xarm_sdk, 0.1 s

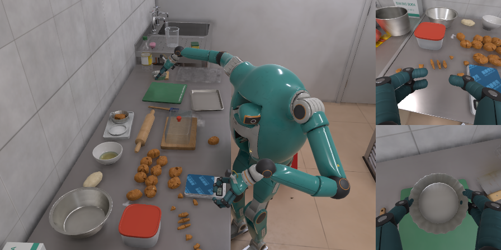R 111 -879 135, 42 -47 -77, -76 -65 -2, 94, tips 0 -58 146, 12 55 147, -12 52 147. L 493 241 152, 66 -42 -62, -54 -84 0, 36, tips 0 27 129, 12 -26 131, -12 -26 131. Base. Camera 1047 907 1078, -45 -69 -56, -83 55 -1
right.set_servo_cartesian([110.7, -879.2, 135.3, -178.6, -39.3, -50.4])
right.set_gripper_position(636)
right.move_thumb(0.0, -58.1, 145.9)
right.move_index(11.5, 55.0, 146.7)
right.move_middle(-11.5, 51.6, 147.0)
left.set_servo_cartesian([492.8, 241.0, 151.7, 179.6, -51.9, -32.0])
left.set_gripper_position(241)
left.move_thumb(0.0, 26.9, 129.4)
left.move_index(11.5, -25.9, 130.6)
left.move_middle(-11.5, -26.1, 130.9)
base.move(0.0, 0.0, 0.0)

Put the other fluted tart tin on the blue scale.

right.set_servo_cartesian([112.4, -871.7, 142.3, -178.6, -39.3, -48.9])
right.set_gripper_position(533)
right.move_thumb(0.0, -47.9, 147.0)
right.move_index(11.5, 41.5, 146.9)
right.move_middle(-11.5, 44.5, 147.3)
left.set_servo_cartesian([492.9, 241.1, 151.8, 179.6, -51.9, -32.1])
left.set_gripper_position(238)
left.move_index(11.5, -26.0, 130.5)
left.move_middle(-11.5, -26.2, 130.8)
